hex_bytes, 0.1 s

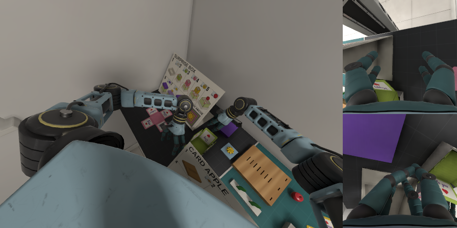R 250 609 318, -34 94 6, -49 -12 -86, 0, tips 19 22 123, 19 32 139, -19 10 140, -19 -11 140. L -2 562 178, -26 79 -56, -53 36 76, 90, tips 19 53 131, 19 -53 131, -19 -53 131, -19 53 131. Base. Camera 665, 0 84 54, 100 0 0

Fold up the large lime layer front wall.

800800800800800800FFF800800800800800800800800800800800800800800800800800800317800800800800800800800800800800800800800800800
